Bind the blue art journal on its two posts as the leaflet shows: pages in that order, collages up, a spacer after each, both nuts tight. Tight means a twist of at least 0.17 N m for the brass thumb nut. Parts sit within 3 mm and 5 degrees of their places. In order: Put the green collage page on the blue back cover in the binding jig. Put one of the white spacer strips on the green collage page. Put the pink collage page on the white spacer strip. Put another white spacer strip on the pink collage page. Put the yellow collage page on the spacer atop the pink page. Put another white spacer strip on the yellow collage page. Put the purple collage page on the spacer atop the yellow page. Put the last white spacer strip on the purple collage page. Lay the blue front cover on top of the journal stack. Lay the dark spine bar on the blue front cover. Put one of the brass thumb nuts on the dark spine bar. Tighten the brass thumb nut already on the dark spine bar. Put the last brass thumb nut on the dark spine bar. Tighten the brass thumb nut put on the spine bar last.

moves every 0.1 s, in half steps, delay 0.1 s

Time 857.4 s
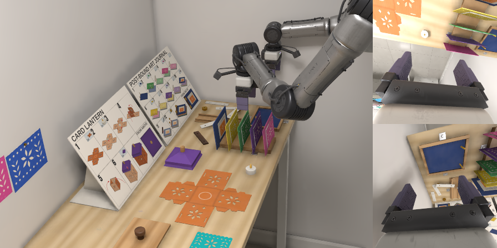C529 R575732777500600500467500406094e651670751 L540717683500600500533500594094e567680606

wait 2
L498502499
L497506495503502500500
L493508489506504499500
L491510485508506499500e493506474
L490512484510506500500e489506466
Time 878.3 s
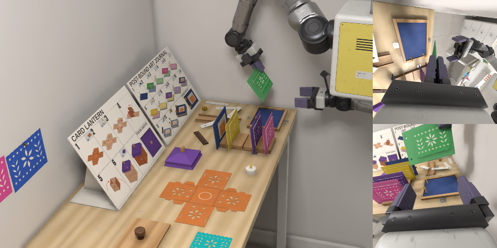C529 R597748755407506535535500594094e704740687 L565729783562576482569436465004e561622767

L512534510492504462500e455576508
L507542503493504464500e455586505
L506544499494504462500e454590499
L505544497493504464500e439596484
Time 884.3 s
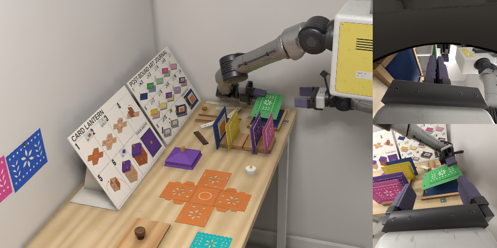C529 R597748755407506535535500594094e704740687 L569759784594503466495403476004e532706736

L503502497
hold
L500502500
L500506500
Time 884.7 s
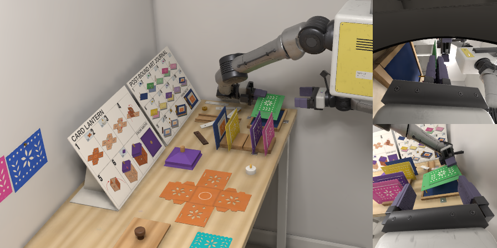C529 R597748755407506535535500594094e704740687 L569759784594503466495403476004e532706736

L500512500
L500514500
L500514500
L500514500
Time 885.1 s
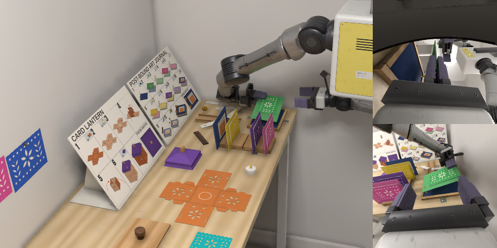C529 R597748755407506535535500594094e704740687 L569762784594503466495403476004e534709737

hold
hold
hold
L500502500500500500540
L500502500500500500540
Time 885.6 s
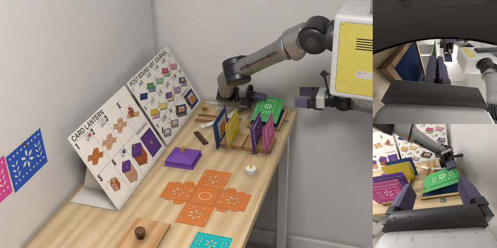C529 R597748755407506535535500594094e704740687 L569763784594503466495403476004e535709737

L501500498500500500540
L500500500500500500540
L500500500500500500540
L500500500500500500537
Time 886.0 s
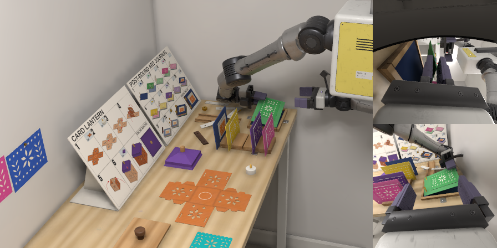C529 R597748755407506535535500594094e704740687 L569763784594503466495403476022e535710737

hold
hold
hold
hold
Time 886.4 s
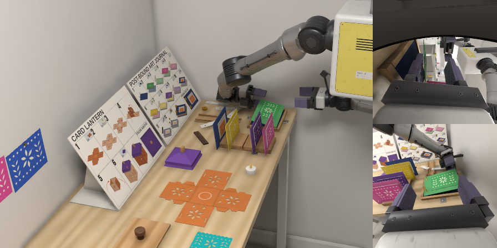C529 R597748755407506535535500594094e704740687 L569763784594503466495403476050e535709737

L500500500500500503500
L493500502502500507500
L482500506504500514500
L472500509508500522500
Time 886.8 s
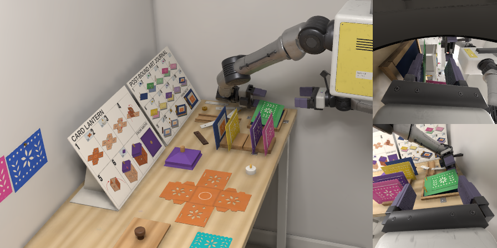C529 R598748755407506535535500594094e704740687 L567763784594509466500403475050e534707737

L467498509510500529500
L470490509511500532500
L477480507512500533500
L486470504512500533500
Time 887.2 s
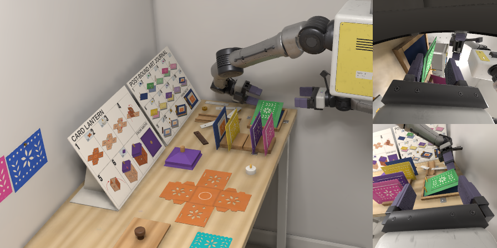C529 R597748755407506535535500594094e704740687 L561761786589533468522408467050e526696737

L490462502512500530500
L494450501510500526500
L497444500508500519500
L497452500502500510500
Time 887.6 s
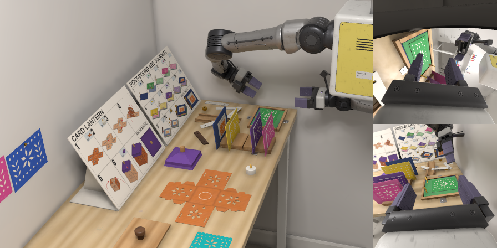C529 R597748755407506535535500594094e704740687 L560751786580552471539417460050e519676736

L497468500500500503500
L500484500
hold
hold
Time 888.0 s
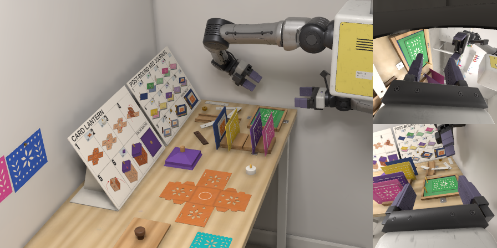C529 R597748755407506535535500594094e704740687 L560747786580553471540418460050e518670736

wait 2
R503500500
R504500501 B501500502
R504500501500502500500 B501500504
R504500501 B501500505
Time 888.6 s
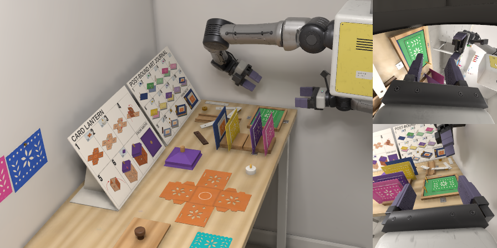C529 R598748755407506535535500594094e704740687 L559747786580553472540418460050e518671736

R506500502500502500500 B501500505
R509500502500502500500 B501501506
R509500502500504500500 B502501507
R509500502 B502500508
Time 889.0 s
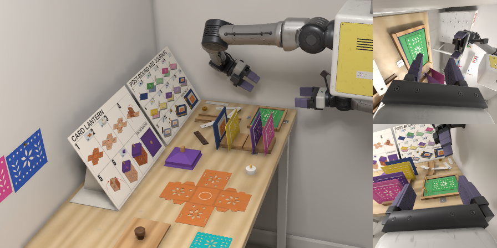C529 R597748755407506535536500593094e705740689 L557747785580553473541418461050e517671734

R513500503500504500500 B502500509
R513500503500504500500 B502500510
R512500502500504500500 B503500511
R513500503500504500500 B503500511
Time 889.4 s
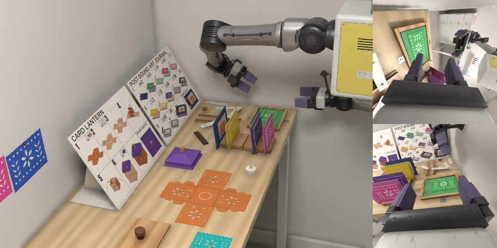C529 R598748755407506535535500594094e708739692 L554747783581553476542418462050e515671731

R516500503500504500500 B503500512
R516500503500506500500 B503500513
R515500504500506500500 B503500513
R515500504500506500500 B503501514
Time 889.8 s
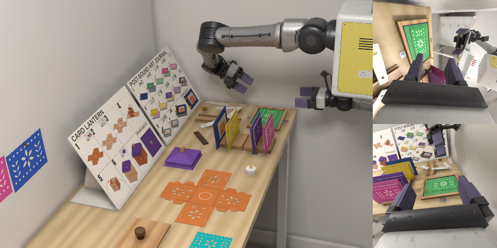C529 R598748755407506536536500593094e711739697 L549747781582553479544418464050e512671727

R517500504500506500500 B503501514
R516498503500504500500 B503499514
R519500502500504500500 B503499515
R520500504500506500500e504520473 B504501515
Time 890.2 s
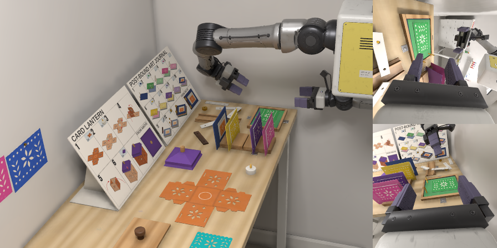C529 R598749755406506535535500594094e714737702 L545747777583553482545418466050e510671722

R513498503500508500500e495528458 B504501515
R513500503500506500500e496524461 B504499515
R520502504500506500500e501518467 B503499515
R523502503500506500500e501516470 B503500515
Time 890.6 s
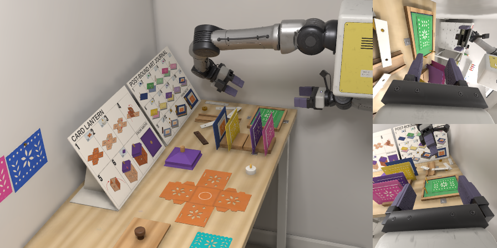C529 R598748755407506535535500594094e712742699 L540747774584553486547418468050e508671717

R515498504500506500500e500514472 B503500515
R512498504500506500500 L497498500 B504500514
R516502505500506500500 B504500514
R517500504500506500500 B503500514
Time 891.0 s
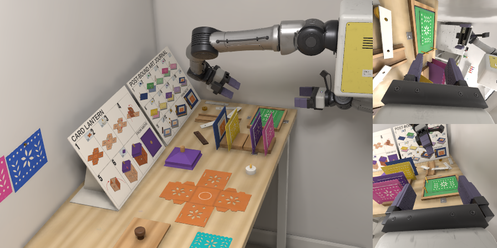C529 R597748755407506535535500594094e711745697 L535746771584553490548418470050e506670713

R515500504500506500500 B503500513
R512502502500504500500 B503499512
R513500503500504500500 B503499512
R516500505500506500500 B502500511
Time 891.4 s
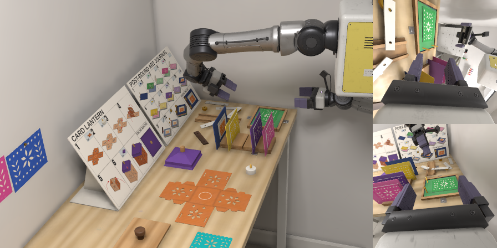C529 R598748755407506535535499594094e711747697 L532747767585553493549418472050e504670708

R510500503 B502500510
R507500501500504500500 B502500510
R510500503 B502500509
R509500502500502500500 B502499508
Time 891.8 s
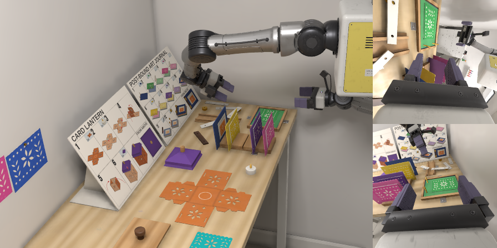C529 R597749755407506535535500594094e710748696 L529746765585553496550418473050e503670705

R507498503500502500500 B502499507
R506500502500504500500 B502500506
R503500503 B501500504
R503500500 B500500503
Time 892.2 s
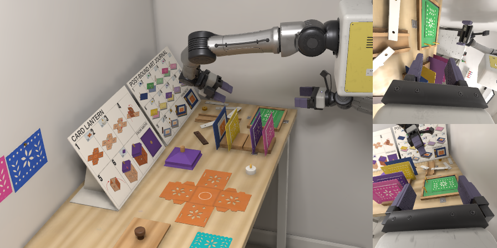C529 R597748755407506535535500594094e710749695 L527746763585553497551418474050e503670703

B500500503
hold
hold
hold
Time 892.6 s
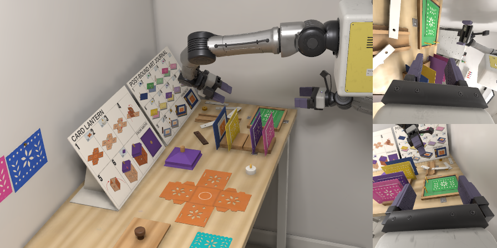C529 R597748755406506535535500594094e710749696 L527746762585553498551418474050e503670702

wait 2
L502500504503500500500
L504500511508498499500
L508500522514494498500
L509500533521490499500
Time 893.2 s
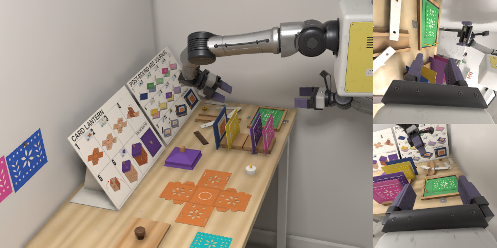C529 R597748755406506535535500594094e710749696 L527746764585553501551419472050e503671702

L510498544528488500500
L513498554536486500500
L511496563539482503500e502498504
L509494569542478505500e501498511
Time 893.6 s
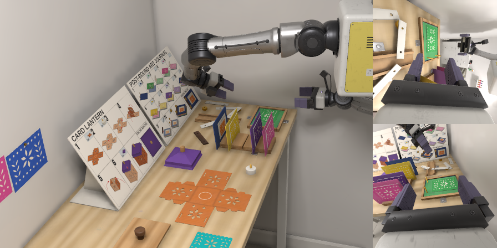C529 R597748755406506535535500594094e710749696 L530746774584550521554427459050e503672702

L501492575544474510500
L495496576541470515500
L491498575539468521500e502502504
L484500571536466526500e502502510
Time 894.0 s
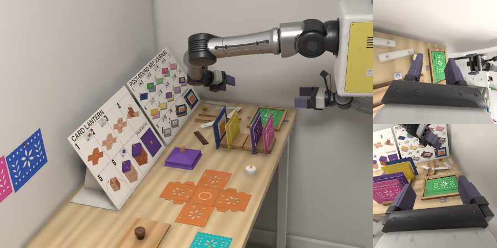C529 R597748755406506535535500594094e710749696 L530745791572545552569447451050e503673704

L477504566529464531500e502502507
L472512557518464535500e502504510
L468520543508466538500e502504510
L468526531500470541500e502504510
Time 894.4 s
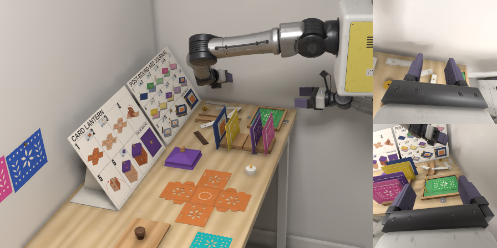C529 R597748755406506535535500594094e710749696 L525747804544548576590475463050e504674706

L470536515489474542500e502502510
L477540500477480541500
L484542485470488537500
L491542472464494535500e504504511
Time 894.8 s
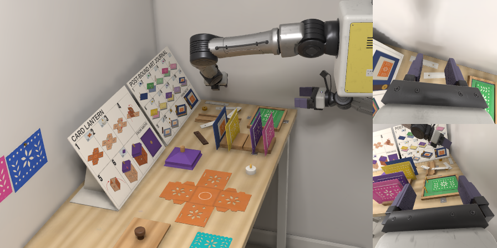C529 R597748755406506535535500594094e710749695 L519754806514565575598501481050e505674709

L501544460458500530500
L510542449454506525500
L517532447454512519500
L520526444455516515500
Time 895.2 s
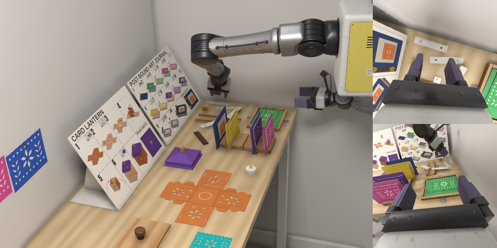C529 R597748755406506535535500594094e710749696 L520763797499586551596515476050e506675710

L522520444456520510500
L525514446458520505500e503494513
L525508450463518501500
L521502458469518501500
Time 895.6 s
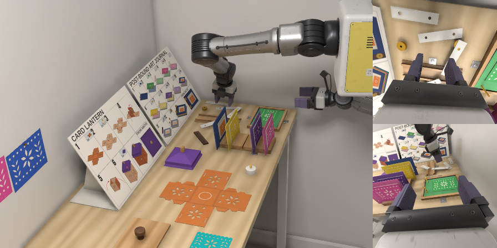C529 R597749755406506535535500594094e710749696 L525767785498598521590510458050e506674712

L520502462473516499500
L517500473481512498500
L509498482487508497500
L503498490493504499500
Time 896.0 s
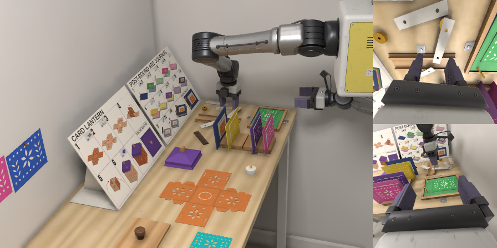C529 R597748755406506535535500594094e710749696 L529768778500600503585501447050e506674713

L503500497497502500500
hold
hold
hold
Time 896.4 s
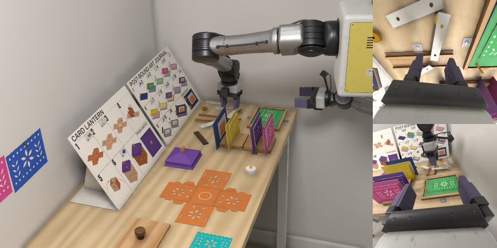C529 R597748755406506535535500594094e710749696 L530767777501600501584500446050e506675713

hold
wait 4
L507514511500500500486
L516530521
L521540528e520528536
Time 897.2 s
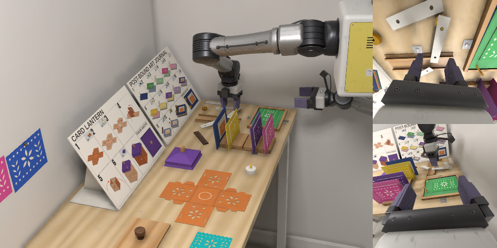C529 R597748754406506535535500594094e710749696 L531771779501600501584500446046e508677716

L521542525
L512534517
L503526505
L500514500
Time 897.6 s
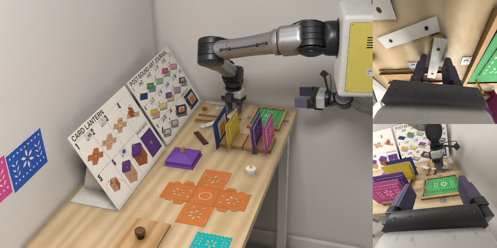C529 R597748755406506535535500594094e710749696 L534778783501600501584500446036e511682721

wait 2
L500498500500500500464
hold
L500500500
hold
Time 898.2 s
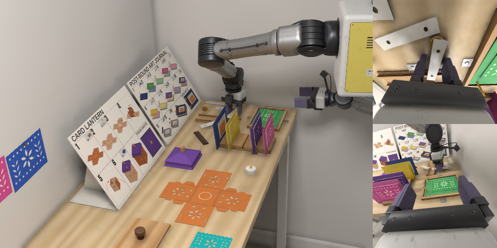C529 R597748755406506535535500594094e710749696 L534779783501600501584500446036e512683722

hold
hold
hold
hold
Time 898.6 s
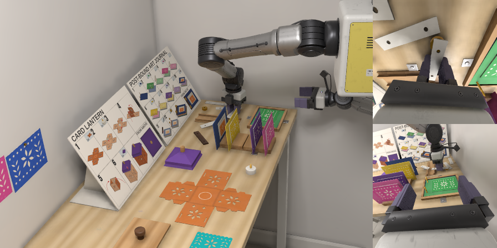C529 R597748755406506535535500594094e710749696 L534779783501600501584500446021e512683722

L500496500
L500476500
L503456497500504500500
L510458490500518500500
L521474484500530500500
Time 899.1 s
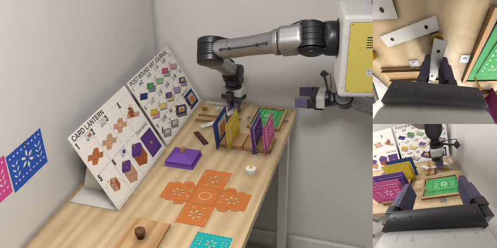C529 R597748755406506535535500594094e710749696 L535772782501600501582500443021e510679719

L529486480500534500500
L529492480500536500500
L528494479500536500500
L526494477500536500500
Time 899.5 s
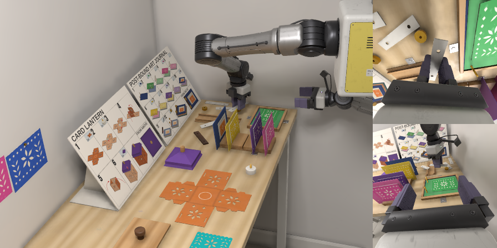C529 R597748755406506535535500594094e710749696 L540769778501600501565500424021e508677717

L528494479500536500500
L528494479499536502500
L528494479499536502500
L526494480500536500500
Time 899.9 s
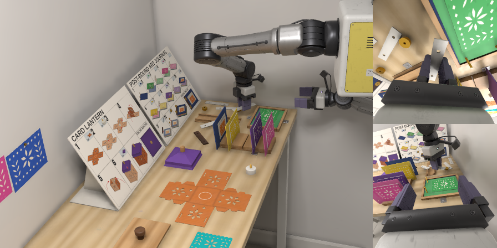C529 R597748755406506535535500594094e710749696 L546768773500600501542501409021e508677716

L526494477498536499500
L526494477498536499500
L528494479500536500500
L528494479500536500500
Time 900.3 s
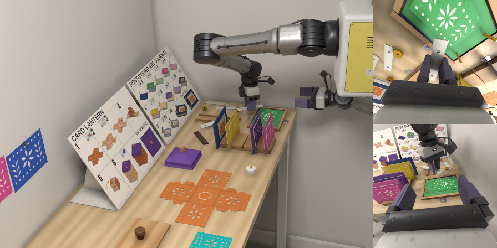C529 R597748755406506535535500594094e710749696 L552767768501600500515500401021e508676716

L528494479500536500500
L526494480500536500500
L526494480500536500500
L528494479499536502500
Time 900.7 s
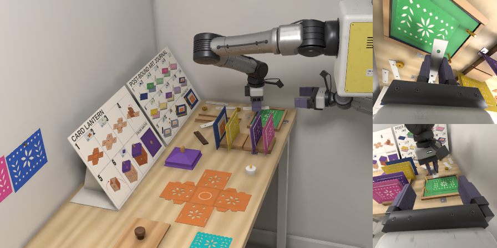C529 R597748755406506535535500594094e710749696 L558765764501600500487500401021e508676715

L528500479499530502500e504502508
L526508480500524500500e506502512
L520516485e505508509
L514518488500504500500
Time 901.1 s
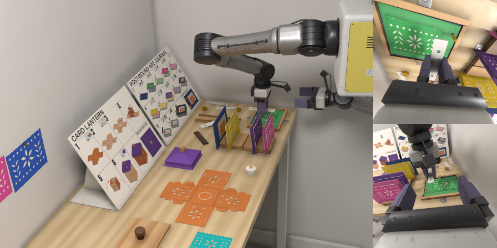C529 R597748755406506535535500594094e710749696 L564766759500600500467500406021e509678717

L508512493
hold
hold
hold
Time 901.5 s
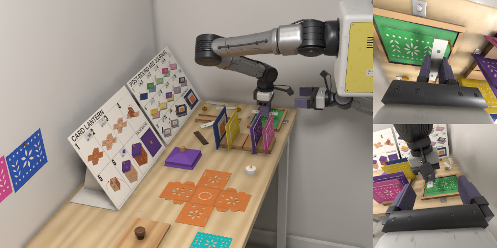C529 R597748755406506535535500594094e710749696 L565768758500600500466500406021e509679718

L500500500
hold
hold
L497502485
L494504469
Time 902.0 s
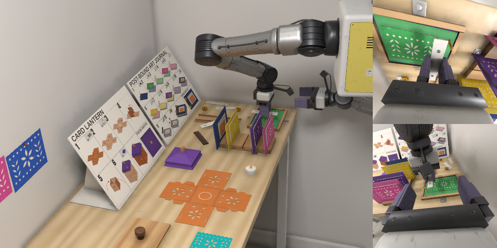C529 R597748755406506535535500594094e710749696 L565768757500600500466500406021e509678717

L492504468
L496504476
hold
L500502497
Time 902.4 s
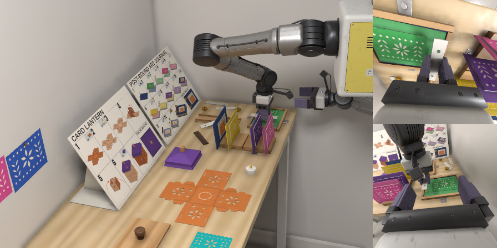C529 R597748755406506535535500594094e710749696 L564769752500600500466500406021e507677715

L500506500
L500510500
L500510500
L500510500
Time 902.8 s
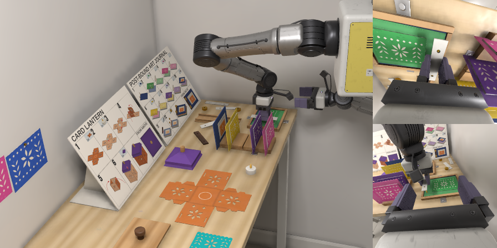C529 R597748755406506535535500594094e710749696 L564771752500600500466500406021e508678715

hold
hold
hold
L500514500
